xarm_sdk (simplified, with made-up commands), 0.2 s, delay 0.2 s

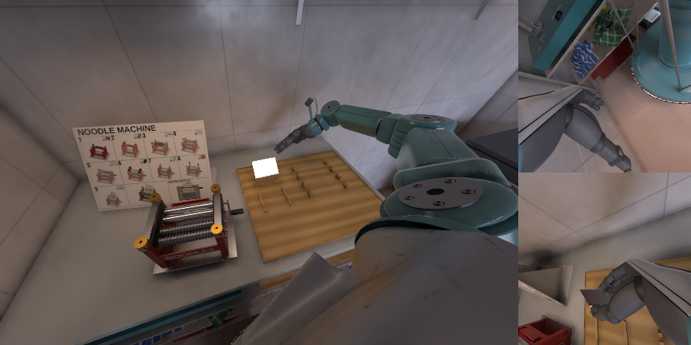R 491 -475 952, 9 95 -30, 63 -29 -72, 29, tips 15 25 124, 21 68 125, 5 69 125. L 25 337 610, -38 27 -89, -88 21 43, 96, tips 15 12 123, 21 -106 124, 4 -106 125. Base. Head -41 45. Camera 133 -54 1357, 54 -47 -70, -66 -75 0
right.set_servo_cartesian([490.6, -475.4, 951.7, -112.6, -38.4, 9.2])
right.set_gripper_position(257)
right.move_thumb(15.3, 24.7, 124.0)
right.move_index(20.9, 68.5, 125.3)
right.move_middle(4.6, 69.0, 125.1)
left.set_servo_cartesian([24.9, 336.5, 609.9, 153.9, 9.0, -107.7])
left.set_gripper_position(850)
left.move_thumb(15.2, 12.0, 123.1)
left.move_index(21.2, -105.7, 124.2)
left.move_middle(4.1, -106.2, 125.3)
base.move(0.0, 0.0, 0.0)
head.move(-41.3, 44.6)

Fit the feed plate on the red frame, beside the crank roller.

right.set_servo_cartesian([488.4, -492.5, 899.0, -111.7, -38.5, 8.0])
right.set_gripper_position(261)
right.move_thumb(15.4, 24.4, 124.0)
right.move_index(20.9, 68.7, 125.3)
right.move_middle(4.6, 69.2, 125.1)
left.set_servo_cartesian([25.2, 336.4, 609.9, 153.9, 9.0, -107.7])
left.move_thumb(15.1, 12.0, 123.1)
base.move(0.0, -0.1, 0.0)
head.move(-41.1, 44.5)
